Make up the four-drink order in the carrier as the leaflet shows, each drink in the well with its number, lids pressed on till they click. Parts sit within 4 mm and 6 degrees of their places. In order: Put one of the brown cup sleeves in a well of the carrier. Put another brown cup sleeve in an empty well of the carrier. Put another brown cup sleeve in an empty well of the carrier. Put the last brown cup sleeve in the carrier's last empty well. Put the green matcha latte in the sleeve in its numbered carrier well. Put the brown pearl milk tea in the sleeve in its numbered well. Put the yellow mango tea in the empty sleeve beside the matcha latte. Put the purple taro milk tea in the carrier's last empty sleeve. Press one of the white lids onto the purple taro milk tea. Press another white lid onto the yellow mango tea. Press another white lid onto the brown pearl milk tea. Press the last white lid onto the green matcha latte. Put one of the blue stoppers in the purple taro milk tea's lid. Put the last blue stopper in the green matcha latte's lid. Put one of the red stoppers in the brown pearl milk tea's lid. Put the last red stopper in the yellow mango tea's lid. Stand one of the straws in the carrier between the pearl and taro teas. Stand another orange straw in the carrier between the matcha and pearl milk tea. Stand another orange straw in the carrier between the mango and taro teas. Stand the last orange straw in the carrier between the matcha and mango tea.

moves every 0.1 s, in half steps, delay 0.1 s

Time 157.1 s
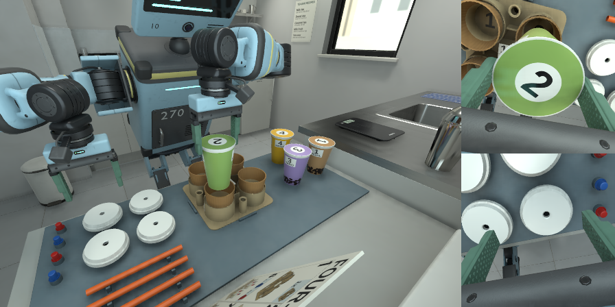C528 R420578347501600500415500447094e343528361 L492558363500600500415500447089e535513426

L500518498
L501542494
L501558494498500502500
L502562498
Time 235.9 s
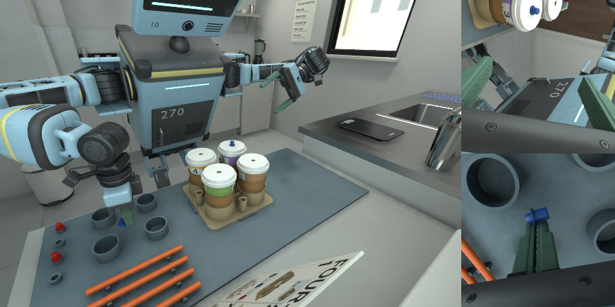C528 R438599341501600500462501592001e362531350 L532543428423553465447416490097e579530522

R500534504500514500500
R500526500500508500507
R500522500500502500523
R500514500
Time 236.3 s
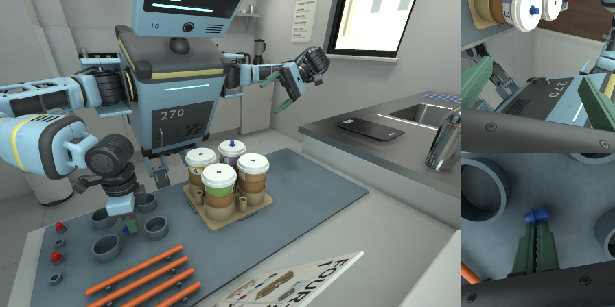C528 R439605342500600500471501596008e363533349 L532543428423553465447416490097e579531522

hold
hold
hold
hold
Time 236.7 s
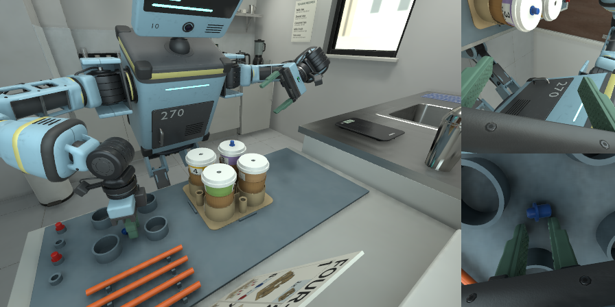C528 R439607342500600499471501596024e363534349 L532544428423553465447416490097e579531522

hold
R502480500
R502462502500498500506
R500464502498490500500
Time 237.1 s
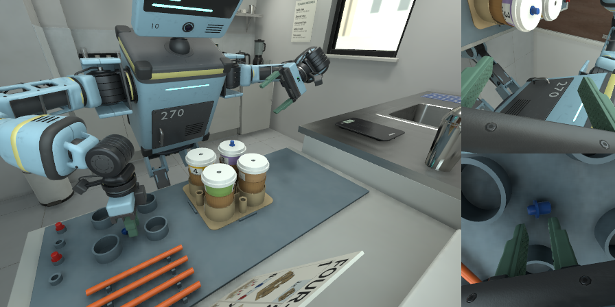C528 R439604342501600499471501596024e363534349 L532544427423553465447416490097e579531522

R496480504496478502500
R494490505494470503500
R494494503494466505500
R494496503494466505500
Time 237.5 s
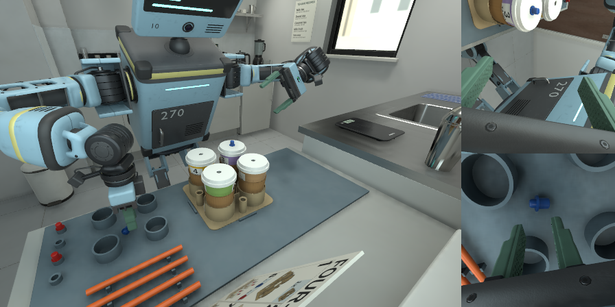C528 R438600343499600496455503589030e362532349 L532544428423553465447416490097e579531522

R494496505494464505500
R494496505494464505500e496490500
R494496505494464505500
R494496503494466503500
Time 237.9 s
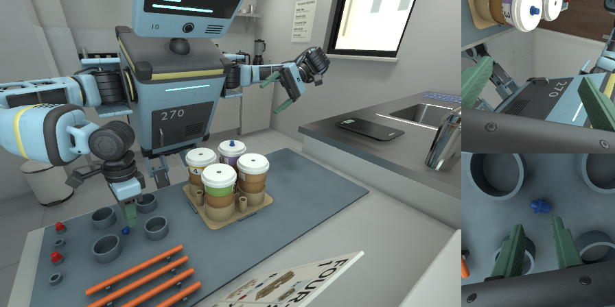C528 R437599344498600492435505576030e362531349 L532544428423553465447416490097e579531522

R492496503494466503500
R492498505494464505500
R494498505494464505500
R494496505494466505500
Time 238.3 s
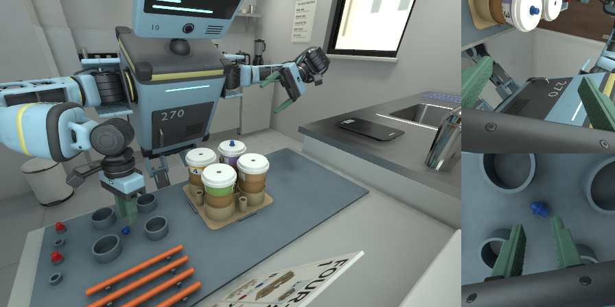C528 R436598344498599486415506553030e361531350 L532543428423553465447416490097e579532521

R494496505492466503500
R494496505494466503500
R494496505494464505500
R496496502494464505500e492494505
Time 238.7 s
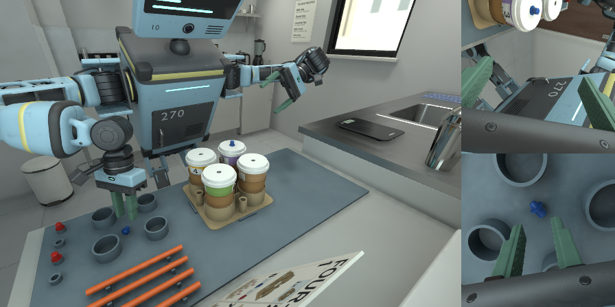C528 R434597345499598481405505530030e359531351 L532544428423553465447416490097e579532521

R496496502494466503500
R494498505494466503500
R493500507494464505500
R496494504492464505500
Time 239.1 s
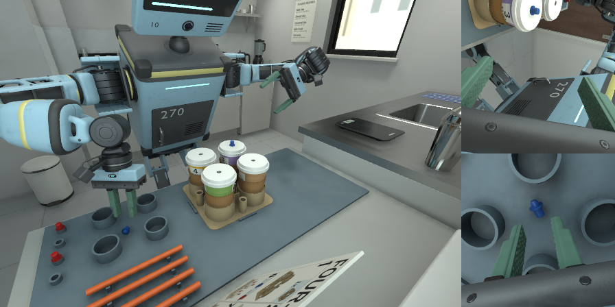C528 R433597346502597477400504507030e356530352 L532544428423553465447416490097e579530522

R496494504492468503500
R498498502496480502500
hold
R500500500
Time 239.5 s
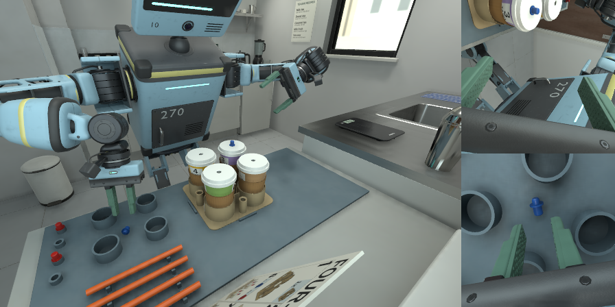C528 R433596347505596474401500484030e354530354 L532544428423553465447416490097e579531522

hold
R500502500
R499520494
R501538490502502498500
R501540490
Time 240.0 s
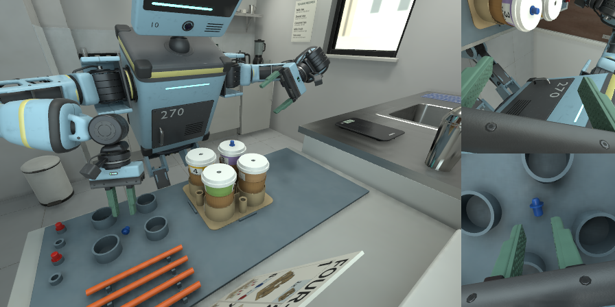C528 R432597346505596474401500484030e354531354 L532544428423553465447416490097e579530522

R501532492500502500500e508506495
R501528492e510504495
R501524494e506502495
R500516496
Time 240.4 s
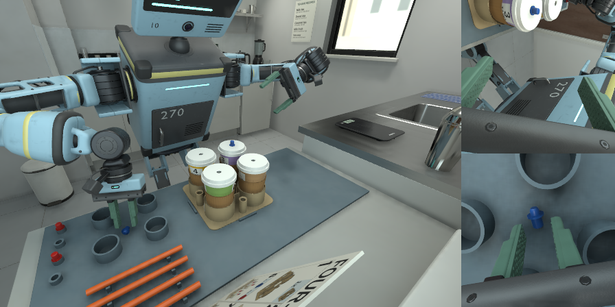C528 R433605344505597474401501486030e356533353 L532544428423553465447416490097e579531522

hold
R500498500500500498477
hold
R500500500500500500500
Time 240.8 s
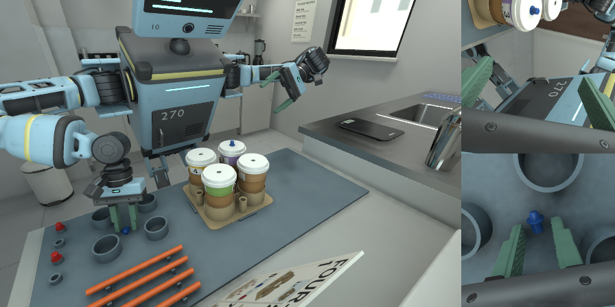C528 R433607344505596474401501486028e356533353 L532543428423553465447416490097e579531522

hold
hold
hold
R502476502502500500495
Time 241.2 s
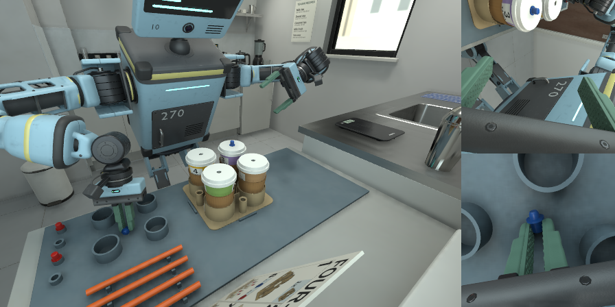C528 R433607344505596474401501486012e356533353 L532544428423553465447416490097e579531522

R504454502506502499500
R511448505518504498500
R519452508530506497500
R531450511536506497500
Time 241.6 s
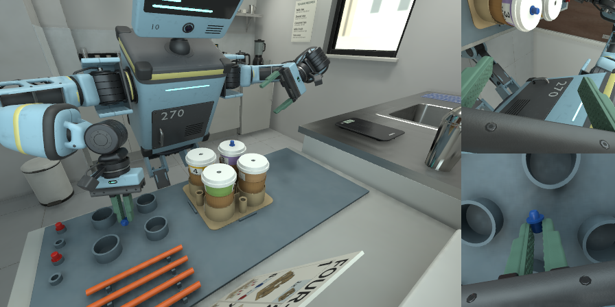C528 R434598345506598483401504488012e355531353 L532544428423553465447416490097e579531522

R537446513536506497500
R545444514536508497500
R554442517538508495500
R562440518538506495500e552478479
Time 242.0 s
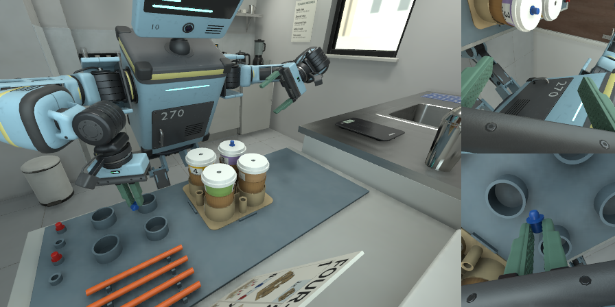C528 R443586348508599509401509495012e360527350 L532544428423553465447416490097e579531522

R568440520536506497500
R576444519536508497500
R578450521536508497500
R578454521536508495500
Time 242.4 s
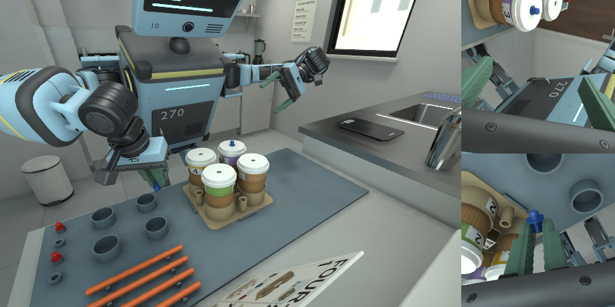C528 R458574352512593535401512503012e373523346 L532544428423553465447416490097e579531522

R576460521536508495500
R572466520538508495500e565508490
R566472518538506495500e556508495
R558480515536508495500
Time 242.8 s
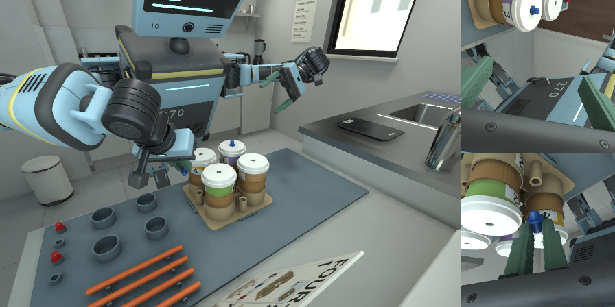C528 R474565356518579558402514512012e388524343 L532544428423553465447416490097e579531522

R551484513536508495500
R543492512536508497500
R539490510536508495500
R531494511536508495500
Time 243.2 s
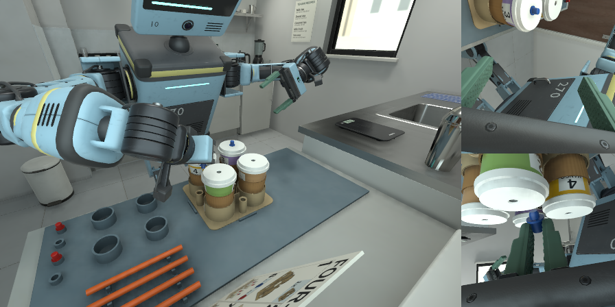C528 R484562359523563574403513519012e398529343 L532544428423553465447416490097e579530522

R527496510536506495500
R523498508536506495500
R519498506538508497500
R514500505538508497500
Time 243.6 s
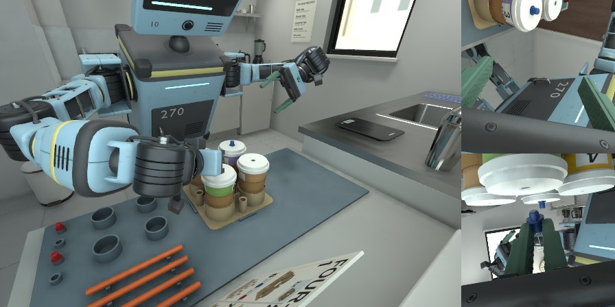C528 R490561361529540587404510527012e403537343 L532544428423553465447416490097e579530522

R510498503536508497500
R508498503536508495500
R506500501536506495500
R504510502528504497500e502532504
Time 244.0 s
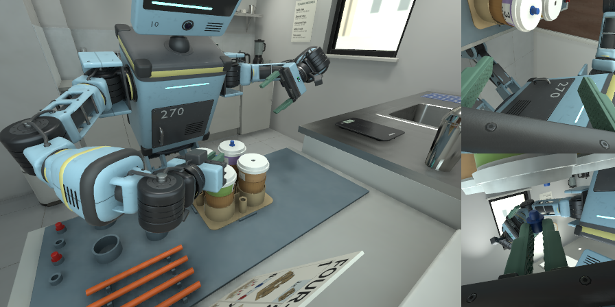C528 R493561362536512593407504535012e404546344 L532544428423553465447416490097e579530522

R502518502518504498500e498524502
R500514500e500514500
R500504500
R500500500500500500500
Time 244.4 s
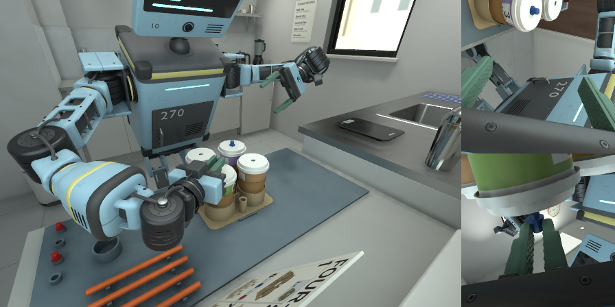C528 R493563362538500593407501538012e404552345 L532543428423553465447416490097e579531522

hold
R500502500
R500510502
R500518502
R500520502
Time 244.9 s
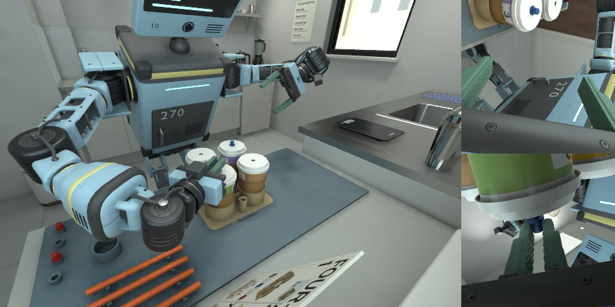C528 R493565362538500593407501538012e404552345 L532544428423553465447416490097e579531522

R500518500
R500516500
R498514500
R500510500
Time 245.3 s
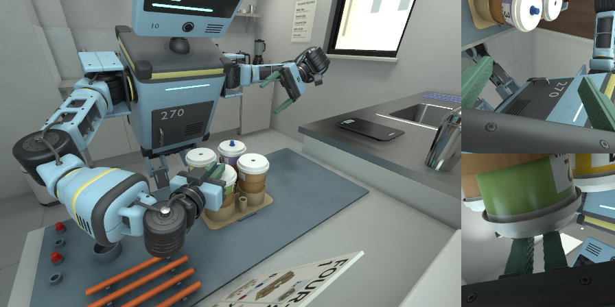C528 R493568362538500593407501538012e405554346 L532544428423553465447416490097e579531522

hold
R500504502500500502500
hold
hold
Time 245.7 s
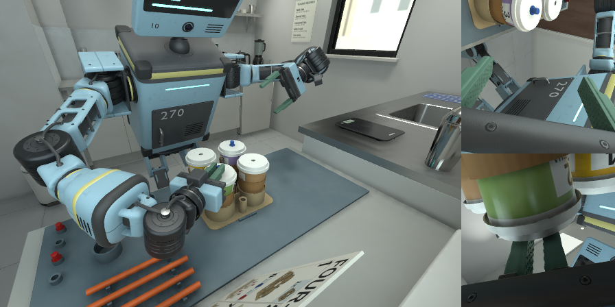C528 R493569362538500593407500538012e405554346 L532544428423553465447416490097e579531522

R500504500500500500510
hold
hold
hold
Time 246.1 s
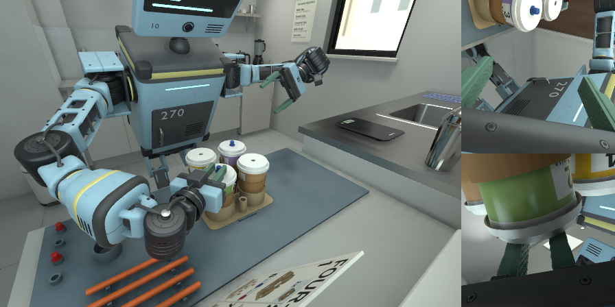C528 R493569362538500593407500538022e405555346 L532544428423553465447416490097e579531522

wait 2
R493484485
R483468467496500500510
R466466457484498505500
R448474457475498510500e465446487
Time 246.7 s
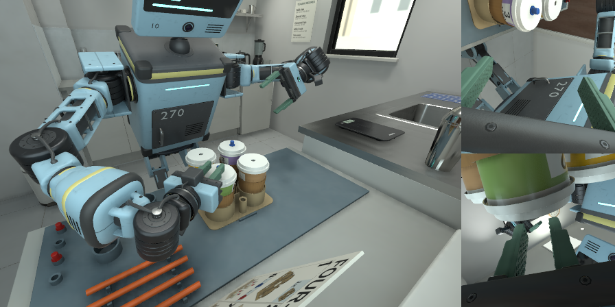C528 R490565358538502593407501538032e404553345 L532544428423553465447416490097e579531522

R434482458469498513500
R424492461465498513500
R418500465465498513500
R417504465465498511500
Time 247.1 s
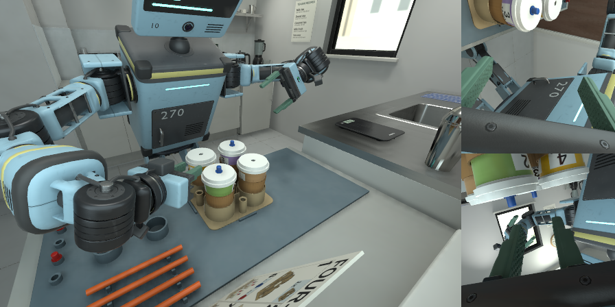C528 R476562349535528589407501536032e394542343 L532544428423553465447416490097e579531522

R415508466465498511500
R411512468465498513500e434464508
R409516470465498513500e433466512
R409520470465498513500e433474516
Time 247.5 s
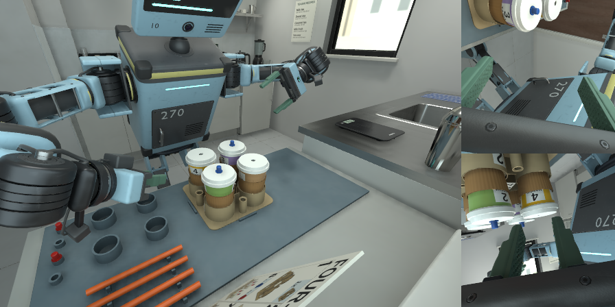C528 R457564342531553579406501535032e380535344 L532544428423553465447416490097e579531522

R407524468465498513500
R407526470465498513500
R407530470465498513500
R409534472465498513500
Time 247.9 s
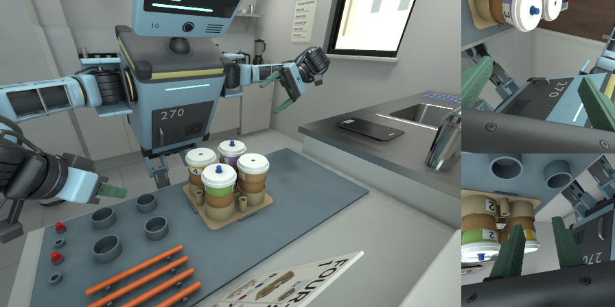C528 R437569335524574563406501534032e365531348 L532544428423553465447416490097e579531522

R413538474465498513500
R417540475465498513500
R424542477465498513500
R432546478465498513500
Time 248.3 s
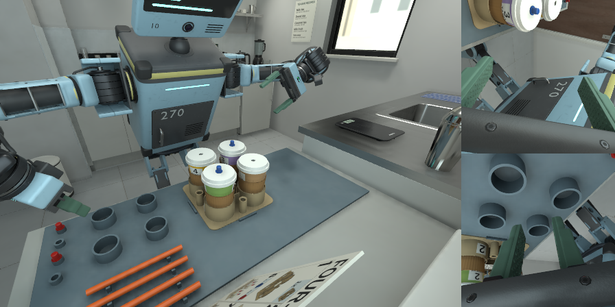C528 R418578330516590542406501533032e352531355 L532544428423553465447416490097e579531522

R444546481465498513500
R454542484465498513500
R466534485465498513500
R479528488467498511500
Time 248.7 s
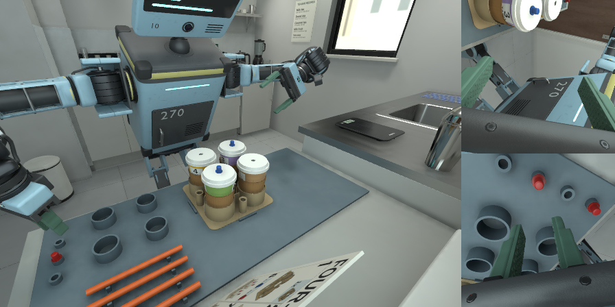C528 R407587326506598517405500532032e342532362 L532544428423553465447416490097e579531522

R489530493475498508500
R494530497482500506500
R498520498
hold
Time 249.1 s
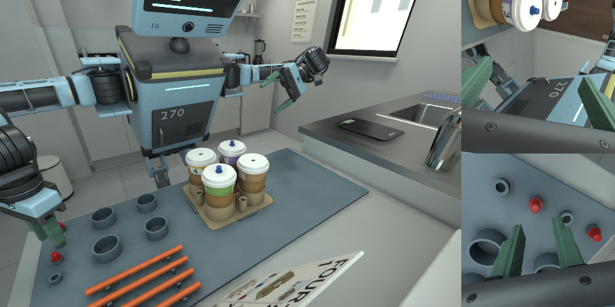C528 R404593324500600501405500531032e339533365 L532544428423553465447416490097e579531522

R500500500500500500500
hold
R500502498
R497520492
R497538486
R497546488
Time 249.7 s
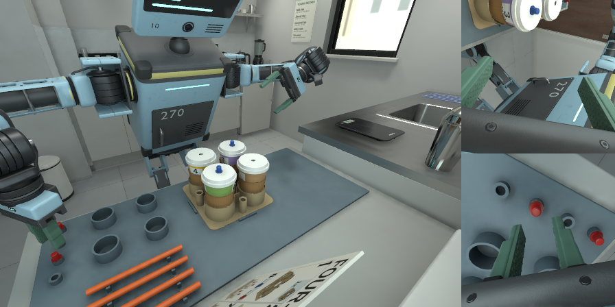C528 R404595324500600500405500531032e339534365 L532544428423553465447416490097e579531522

R497542492498500498500
R500526498
hold
hold
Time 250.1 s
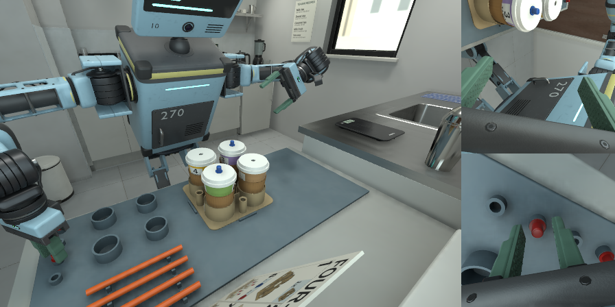C528 R404604322501600499405501531032e340535364 L532544428423553465447416490097e579531522

R500498500500500500475
hold
hold
hold
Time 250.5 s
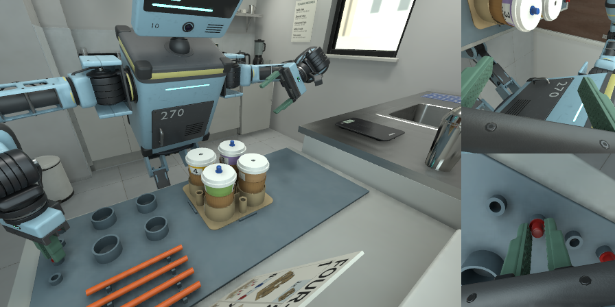C528 R404603322501600499405501531012e340535364 L532544428423553465447416490097e579531522

hold
hold
R506474503
R519450508e503484494
R546444522
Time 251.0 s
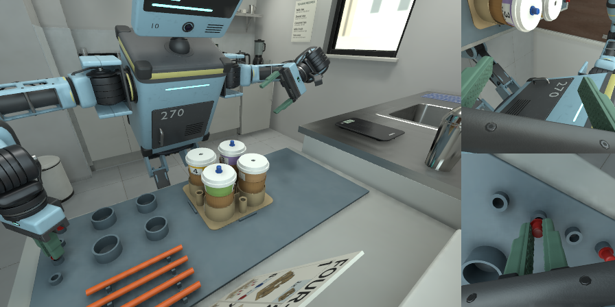C528 R405600322501600499405501531012e340535364 L532544427423553465447416490097e579531522

R571450534
R586460540
R590464542
R590466544
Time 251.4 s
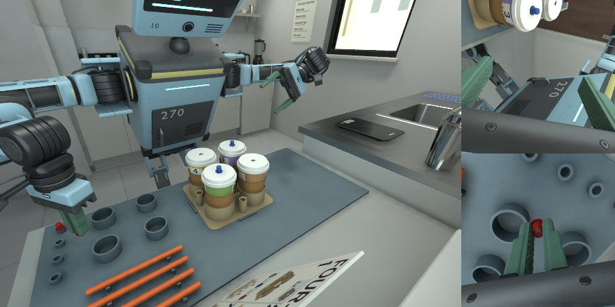C528 R418590328501600499405501531012e346532359 L532544428423553465447416490097e579531522

R590464544e571480459
R590466544
R588466544
R590464542500500500500
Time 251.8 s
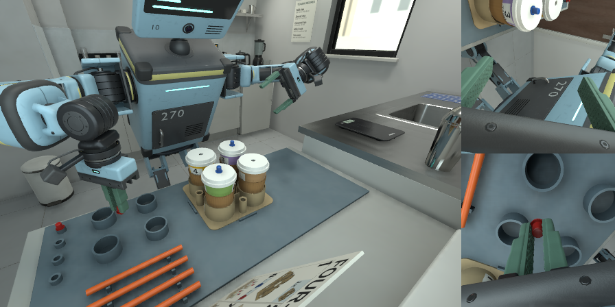C528 R440582339501600499405501531012e360528350 L532544428423553465447416490097e579532521

R590466542
R590466544
R588466544e591472486
R590466542e591472490
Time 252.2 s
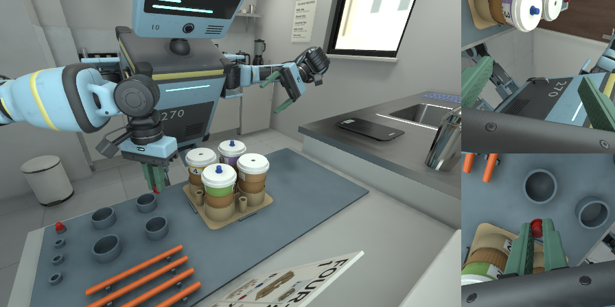C528 R459575348500600499405500531012e379524344 L532544428423553465447416490097e579532521

R590466542e594476497
R590468544e595478503
R590464542e593476510
R590464542e596474517
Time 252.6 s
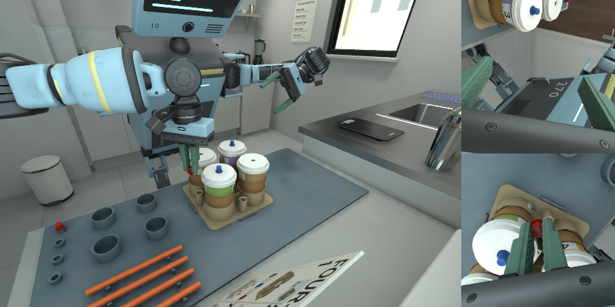C528 R478567358500600499405500531012e400519344 L532544427423553465447416490097e579531522

R590464544
R588468544
R590466542
R586472540
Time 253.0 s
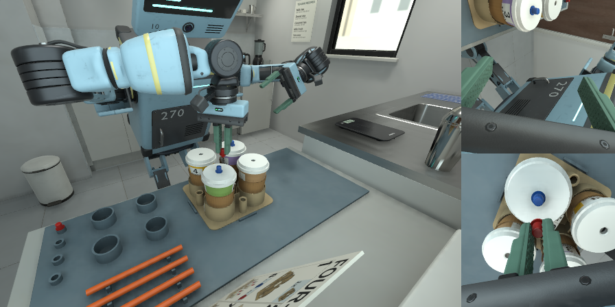C528 R498560367500600499405500531012e420514349 L532544428423553465447416490097e579531522

R580480539
R565504532
R550528524
R529546513
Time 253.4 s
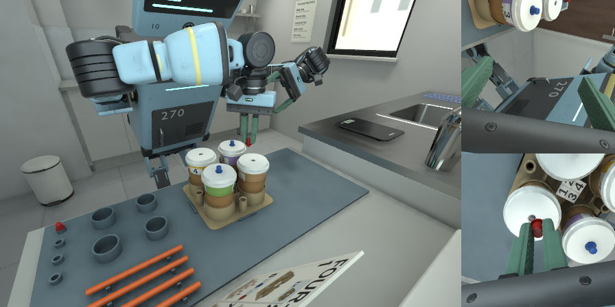C528 R512557374500600499405500531012e437512357 L532544428423553465447416490097e579531522

R514548505
R504530502
hold
R500500500
